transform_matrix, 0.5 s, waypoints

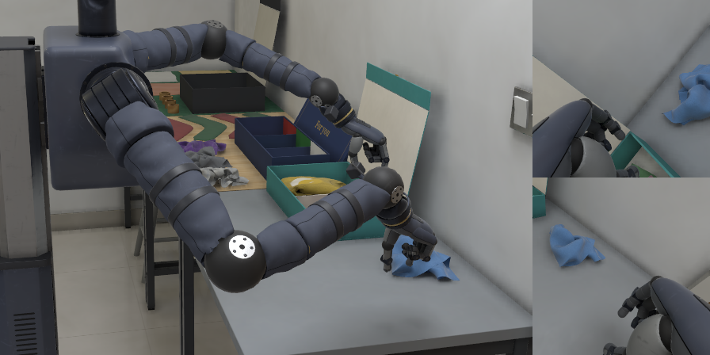R 583 -249 928, -6 24 -97, 96 26 0, 22, tips 15 21 124, 15 73 125, 6 43 74, -10 40 66, -21 39 60. L 691 181 968, 8 -3 -100, -94 34 -9, 22, tips 15 -21 124, 16 -72 126, 6 -43 74, -10 -40 66, -21 -39 60. Base. Camera -38 -1567 1556, 25 92 -31, 97 -25 2
right matrix: -0.257 0.964 -0.064 0.583 0.935 0.265 0.236 -0.249 0.245 0.001 -0.970 0.928; gripper: 0.022; thumb: 0.015 0.021 0.124; index: 0.015 0.073 0.125; middle: 0.006 0.043 0.074; ring: -0.010 0.040 0.066; little: -0.021 0.039 0.060
left matrix: -0.337 -0.938 0.083 0.691 -0.941 0.336 -0.029 0.181 0.000 -0.088 -0.996 0.968; gripper: 0.022; thumb: 0.015 -0.021 0.124; index: 0.016 -0.072 0.126; middle: 0.006 -0.043 0.074; ring: -0.010 -0.040 0.066; little: -0.021 -0.039 0.060
base: 0.000 0.000 0.000

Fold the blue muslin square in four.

right matrix: -0.257 0.964 -0.064 0.583 0.935 0.265 0.237 -0.249 0.245 0.001 -0.969 0.928; thumb: 0.015 0.020 0.124; index: 0.015 0.072 0.125; middle: 0.006 0.044 0.074; ring: -0.010 0.040 0.065
left matrix: -0.336 -0.939 0.074 0.689 -0.942 0.335 -0.031 0.155 0.004 -0.080 -0.997 0.959; gripper: 0.014; thumb: 0.015 -0.025 0.124; index: 0.016 -0.068 0.126; middle: 0.006 -0.044 0.074; ring: -0.011 -0.040 0.066; little: -0.021 -0.039 0.059
